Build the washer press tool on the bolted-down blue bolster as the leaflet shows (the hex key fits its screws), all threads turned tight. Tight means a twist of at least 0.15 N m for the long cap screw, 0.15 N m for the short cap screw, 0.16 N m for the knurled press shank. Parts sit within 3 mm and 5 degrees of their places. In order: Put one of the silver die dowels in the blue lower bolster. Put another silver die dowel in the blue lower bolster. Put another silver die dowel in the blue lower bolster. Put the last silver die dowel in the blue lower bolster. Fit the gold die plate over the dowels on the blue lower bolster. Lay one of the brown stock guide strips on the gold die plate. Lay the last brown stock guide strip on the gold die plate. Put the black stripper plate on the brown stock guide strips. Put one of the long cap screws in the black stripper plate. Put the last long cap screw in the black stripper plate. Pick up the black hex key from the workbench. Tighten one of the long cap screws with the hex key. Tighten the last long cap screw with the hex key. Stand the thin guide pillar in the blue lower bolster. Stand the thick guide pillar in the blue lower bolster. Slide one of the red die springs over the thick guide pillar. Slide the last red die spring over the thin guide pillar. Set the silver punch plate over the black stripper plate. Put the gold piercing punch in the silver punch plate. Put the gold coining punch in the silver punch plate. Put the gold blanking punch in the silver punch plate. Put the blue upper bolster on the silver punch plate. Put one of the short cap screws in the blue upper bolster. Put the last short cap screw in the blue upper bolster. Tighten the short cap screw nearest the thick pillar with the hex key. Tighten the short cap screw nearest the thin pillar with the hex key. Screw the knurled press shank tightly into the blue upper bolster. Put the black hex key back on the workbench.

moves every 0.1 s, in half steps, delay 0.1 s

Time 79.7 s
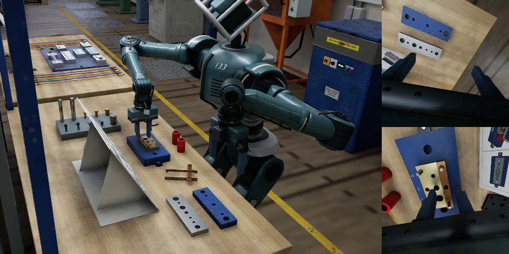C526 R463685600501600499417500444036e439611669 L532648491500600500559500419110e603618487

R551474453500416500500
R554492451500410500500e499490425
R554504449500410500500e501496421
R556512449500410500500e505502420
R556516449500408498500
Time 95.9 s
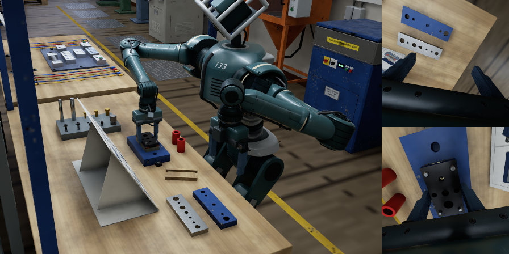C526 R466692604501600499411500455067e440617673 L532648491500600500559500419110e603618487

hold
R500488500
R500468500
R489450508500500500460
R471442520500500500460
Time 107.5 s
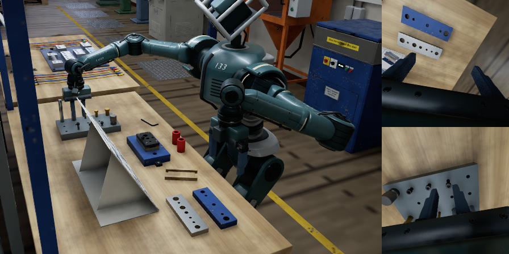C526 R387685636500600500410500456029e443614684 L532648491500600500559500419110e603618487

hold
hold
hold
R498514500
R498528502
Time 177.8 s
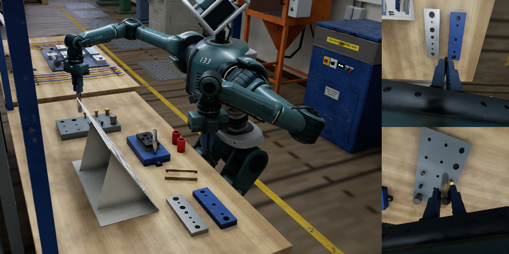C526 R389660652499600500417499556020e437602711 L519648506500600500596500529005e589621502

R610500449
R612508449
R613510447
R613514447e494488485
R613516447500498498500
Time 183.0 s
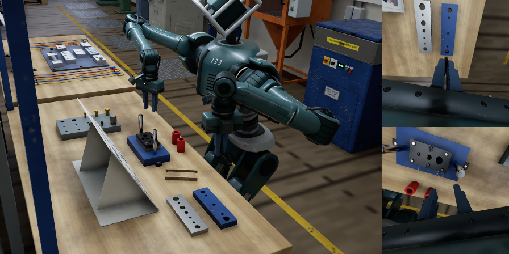C526 R473665620502600499416502554033e447594690 L534648504500600500596500529005e604621500

B451532498
B455530498
B461525499
B472519499
B484510499
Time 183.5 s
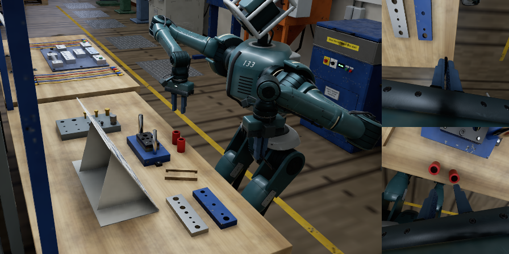C526 R499665617501600499416501555033e474594687 L561648501500600500596500528005e630622496

hold
hold
hold
hold
hold
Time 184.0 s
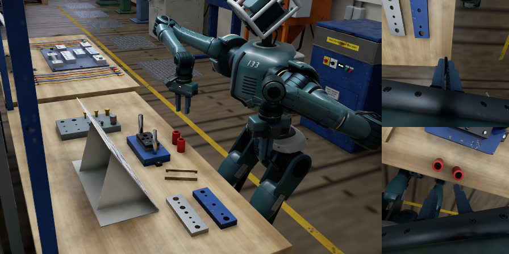C526 R500665617501600499416501555033e475594687 L561648501500600500596500528005e631621496

hold
hold
R490520511500488500527
R481546524500476500500
R471574536500464502500
R468586540502458502500
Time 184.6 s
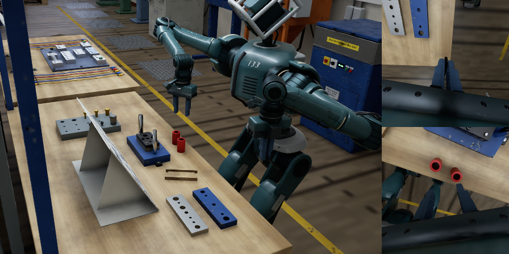C526 R497671620501600499411501545052e475600691 L561648501500600500596500528005e631622496

R478578531502466502500
R486558516500482500500e499524510
R495532507500492500500
hold
R500500500
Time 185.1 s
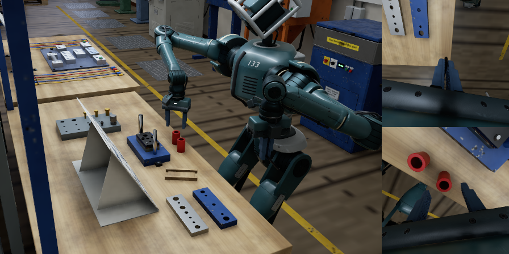C526 R493687626500600500403500525060e475606694 L561648501500600500596500528005e631621496

hold
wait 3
R498500500
hold
hold
hold
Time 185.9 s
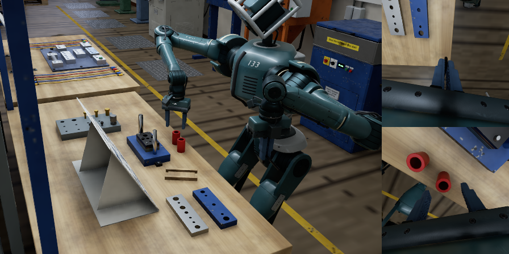C526 R493687626500600500403500525060e475606694 L561648501500600500596500528005e631621496

R504512497
R507524495
R504530497500502500500
R500532498
R500530500
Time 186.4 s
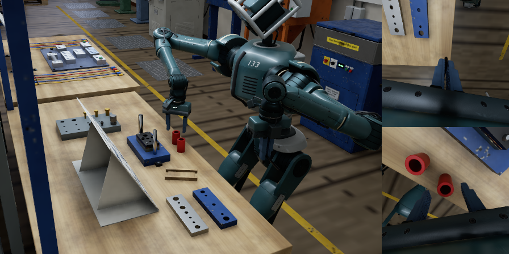C526 R494692625500600500404500526060e474609692 L561648501500600500596500528005e631621496

R500526500
R500516500
hold
hold
R500498500500500500460
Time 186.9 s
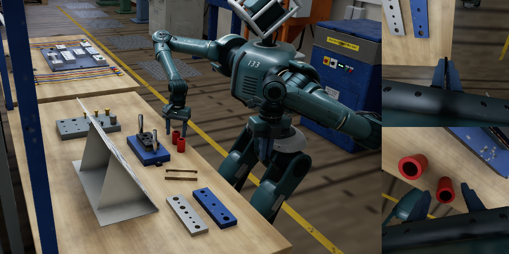C526 R494696625500600500404500526060e473611691 L561648501500600500596500528005e631621496

R500498500500500500460
R500500500500500500460
R500500500498500500460
R500500500500500500464
hold
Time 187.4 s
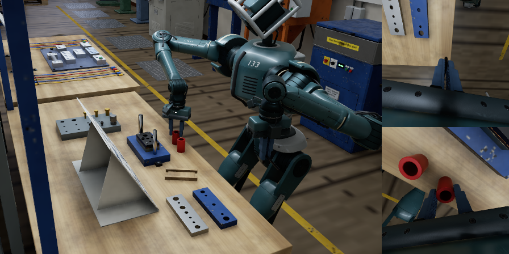C526 R494696625500600500404500526032e473611692 L561648501500600500596500528005e631621496

hold
hold
R500480500
R498456500
R486430498498498500500
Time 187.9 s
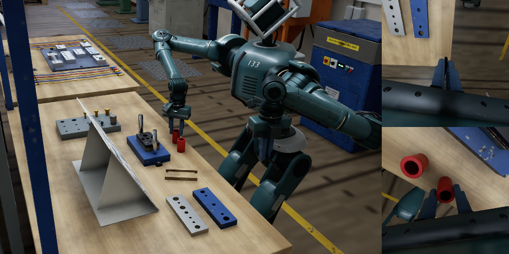C526 R494691625500600500404500526032e474609693 L561648501500600500596500528005e631621496

R472412498500494500500e515452524
R454404498500492498500e519450525
R438406496500490498500
R424414496500488498500
R416420495500486500500
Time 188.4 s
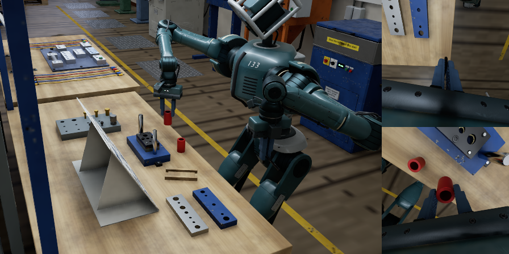C526 R480668624501600499402501519032e478599699 L561648501500600500596500528005e631622496

R410428494500486500500
R410438494500486500500
R422464494500486500500
R436492495500488500500
R460518497e494502487
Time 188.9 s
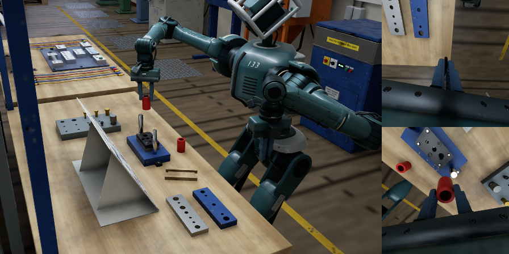C526 R459656623502600499400502507032e477597696 L561648501500600500596500528005e631622496

R482530498
R496522499
hold
hold
hold
R498504498
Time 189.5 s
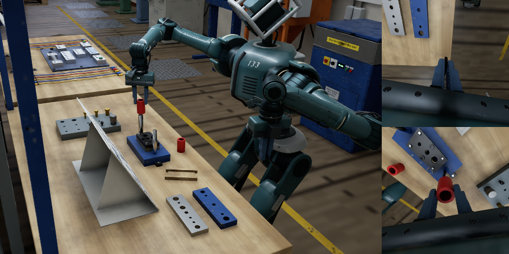C526 R456660622501600499400501506032e477598695 L561648501500600500596500528005e631621496

R499508496502498502500
R498508498
R498508500
R500512500
R500514500
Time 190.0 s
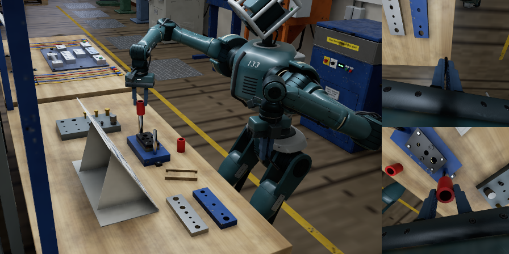C526 R456662622500600500400500505032e476598694 L561648501500600500596500528005e631621496

R500510500
hold
hold
hold
R500518500
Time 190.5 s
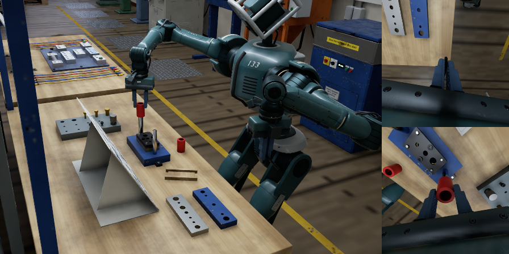C526 R456664622500600500400500505032e476599694 L561648501500600500596500528005e631621496

R500536500
R500550500
R500554500
R500558500
R500558500
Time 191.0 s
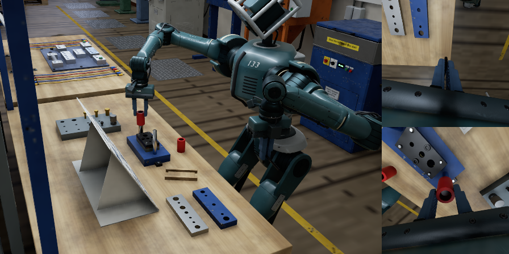C526 R456676622500600500400500505032e475604693 L561648501500600500596500528005e631621496

R500556500
R500552500
R500542500e495510489
R500528500
R500514500
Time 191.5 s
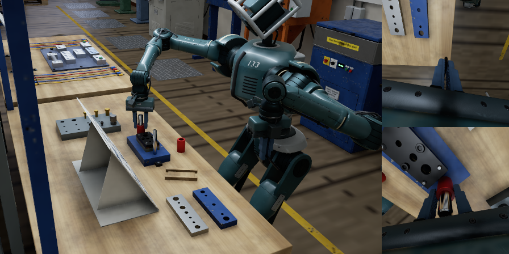C526 R456688622500600500400500505032e473608691 L561648501500600500596500528005e631621496

hold
hold
hold
R500506502500500498515
hold
hold
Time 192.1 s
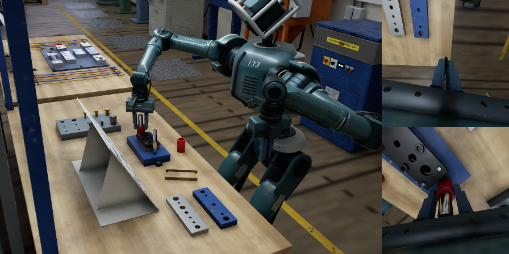C526 R456689622501600500400501505043e473609691 L561648501500600500596500528005e631622496

hold
R500488500
R500468500
R500442500500500502513
R500418500
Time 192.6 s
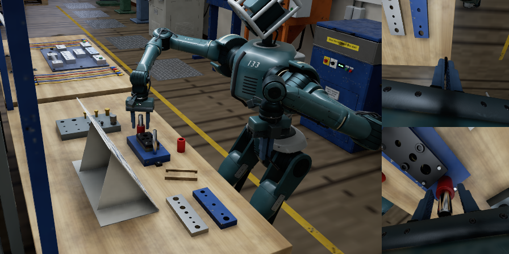C526 R456685622501600500400501505047e474606692 L561648501500600500596500528005e631621496

R502406498500500500500
R504408499
R519432494500496498500
R546466486500490500500
R574504478500484500500e499488490
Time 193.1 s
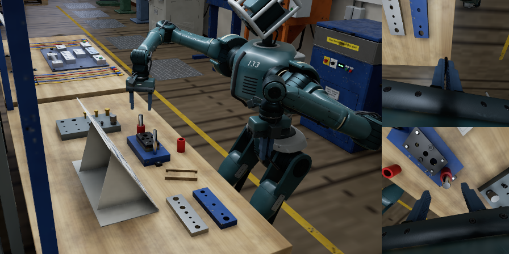C526 R459664621501600500400501503060e476599694 L561648501500600500596500528005e631621496

R593534472500480500500
R605552470500478500500
R607558468500478500500
R605560468500478500500
R599562471500478500500
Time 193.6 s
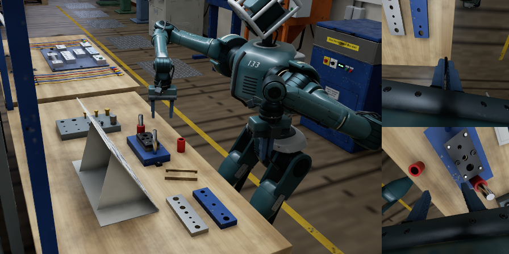C526 R485674613500600500401500485060e473601684 L561648501500600500596500528005e631621496

R578558476500482500500e486520440
R544550486500490500500e492516457
R519534494
R506516499
hold
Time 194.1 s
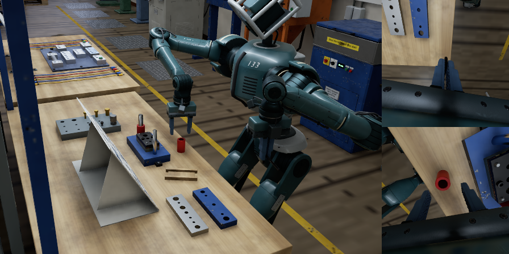C526 R499686609500600500403500474060e471605674 L561648501500600500596500528005e631622496

hold
hold
R503518496500498498500
R505536495
R504544497
R502540498
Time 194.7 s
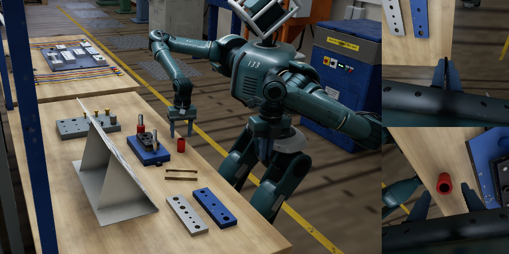C526 R500691609501600500404501473060e470609672 L561648501500600500596500528005e631622496

R502526500
hold
hold
R500500500500500500460
R498500500500500500460
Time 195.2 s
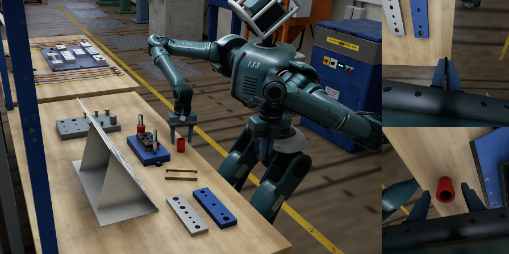C526 R500696609501600500404501473060e470611671 L561648501500600500596500528005e631622496

R498500500500500500460
R500500500500500500460
R500500500500500500460
R500500500500500500467
hold
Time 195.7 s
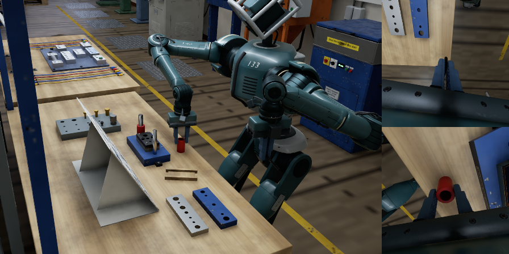C526 R500696608501600500404501473033e470611671 L561648501500600500596500528005e631622496

hold
R500476500
R498446498
R493414493
R486392486500496500500e510438515
R469384474500492498500e513438508
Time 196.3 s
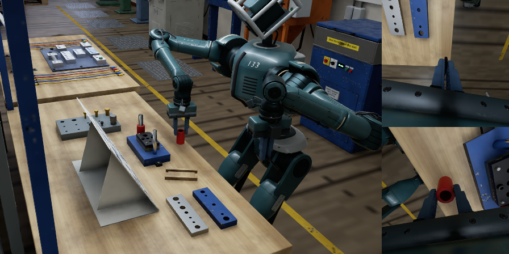C526 R498679607500600500404500472033e471602674 L561648501500600500596500528005e631622496

R453390459500488498500
R435408445500486498500
R422428435500482500500
R418452432500482500500
R425474439500484502500
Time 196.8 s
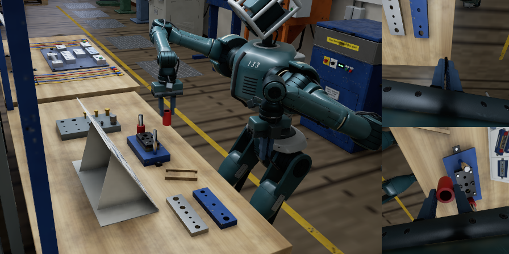C526 R481657593502600500409502460033e473594667 L561648501500600500596500528005e631622496

R449502459498490502500
R472522480498494502500
R491524493
hold
hold
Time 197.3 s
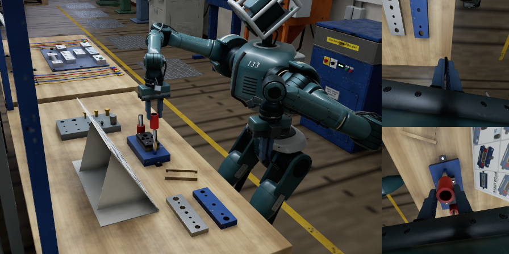C526 R474660587501600499411501455033e472597662 L561648501500600500596500528005e631622496

hold
R500504500
R502508500
R504510501
R502508500
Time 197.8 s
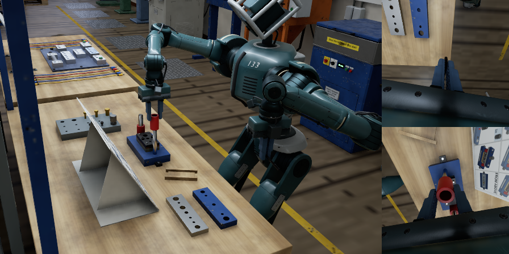C526 R474661587501600499411500455033e472598662 L561648501500600500596500528005e631622496

R500510500e500498498
R500514500
hold
hold
R500500500
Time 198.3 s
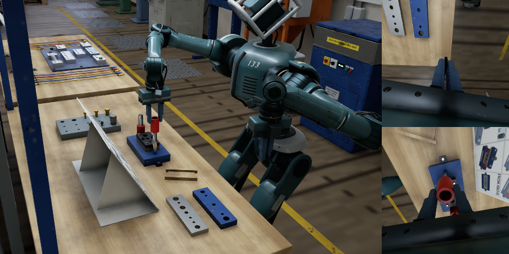C526 R474663587501600499411500455033e472598662 L561648501500600500596500528005e631621496

hold
R500504500
R500518500
R500536500
R500548500
R500554500
R500556500
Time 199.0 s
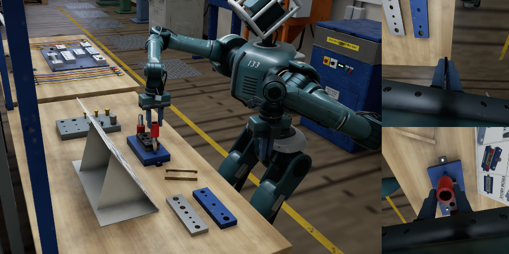C526 R474671587501600499411501455033e471603661 L561648501500600500596500528005e631621496

R500558500
R498558500
R498554500
R500540502
R500528502
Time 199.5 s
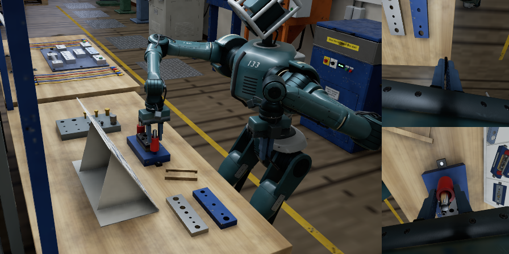C526 R474686587501600499411501455033e470610660 L561648501500600500596500528005e631621496

R500514500
hold
hold
R500504500500500500514
hold
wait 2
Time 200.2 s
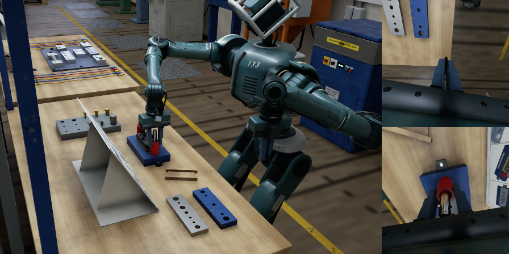C526 R474688587500600500411500455033e470610659 L561648501500600500596500528005e631621496

hold
hold
hold
hold
R500496500
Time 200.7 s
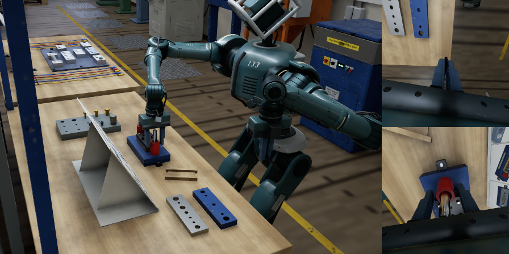C526 R474689587501600500411500455047e470611659 L561648501500600500596500528005e631622496

R498480500
R500460500
R500436500e503464504
R502420500e505456505
R502400500e509446509
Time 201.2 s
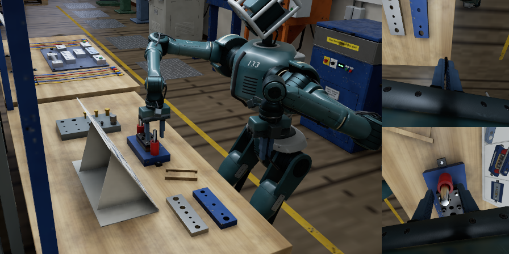C526 R474676587500600500411500455047e471604661 L561648501500600500596500528005e631621496

R502388500
R500386500
R500396500
R500420500
R500446500
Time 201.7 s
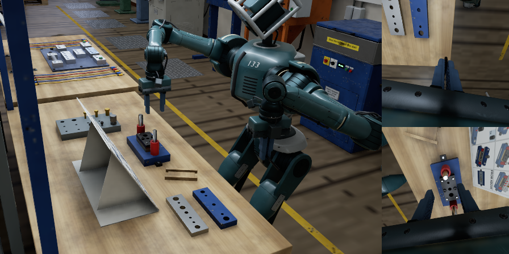C526 R474649587500600499411500455047e474592663 L561648501500600500596500528005e631622496

R500474500
R500492500
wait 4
R500502500
hold
hold
hold
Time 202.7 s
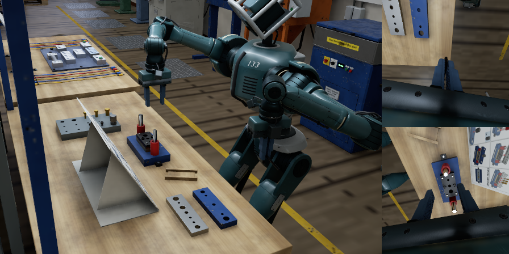C526 R474646587501600500411500455047e474591663 L561648501500600500596500528005e631622496

B504502500
B512509500
B523517500
B531524500
B533525500
B528521500
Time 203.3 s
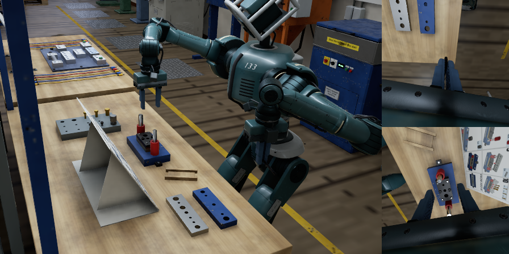C526 R468646576501600500411500455047e467591650 L556648489500600500596500528005e624622483

B516512500
hold
B499499500
B500499500
B502501500
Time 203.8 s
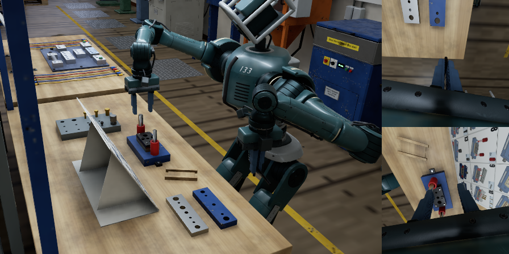C526 R465646570501600500411500455047e465591645 L552648483500600500596500528005e622622478

B503503500
B504504500
B505504500
B506504500
B506504500
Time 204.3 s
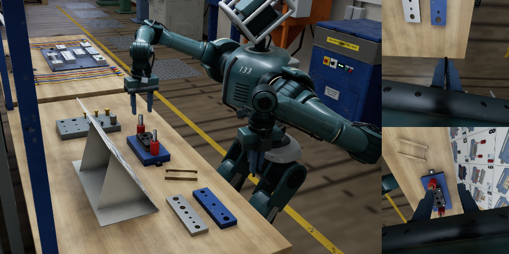C526 R464646567501600500411500455047e464591642 L551648481500600500596500528005e621622476

B506504500
B507505500
B507506500
B508506500
B508506500
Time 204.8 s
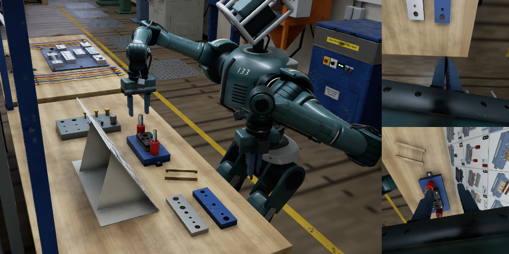C526 R462646563501600500411500455047e462591638 L549648477500600500596500528005e619622471

B508506500
B508507500
B509507500
B509507500
B509506500
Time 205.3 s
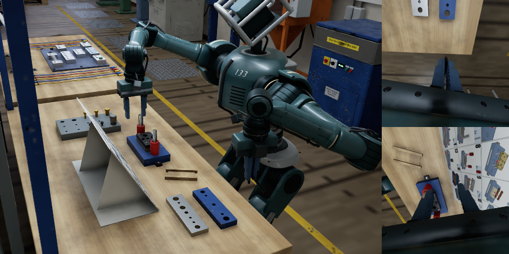C526 R459646558500600500411500455047e459591633 L547648472500600500596500528005e616622466

B509506500
B509506500
B509507500
B508507500
B508506500
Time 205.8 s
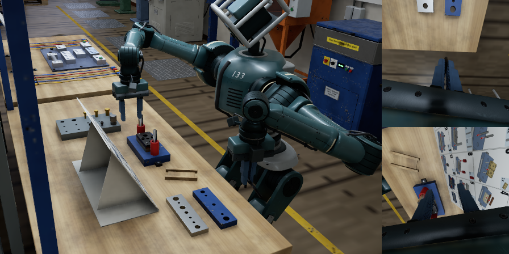C526 R456646553501600500411500455047e456591628 L544648467500600500596500528005e613622461

B507505500
B507505500
B507505500
B507505500
B506505500
